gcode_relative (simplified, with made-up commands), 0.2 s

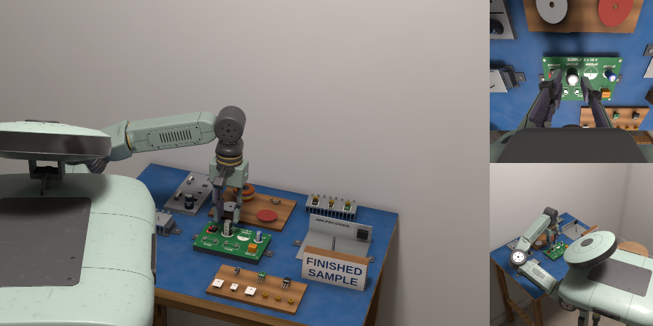R 519 -366 76, 0 0 -100, -39 -92 0, 33. Base. Camera -1176 -224 1157, 87 -9 -48, -8 -100 4

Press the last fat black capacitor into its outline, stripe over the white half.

G91 G1 X18.5 Y12.1 Z14.4
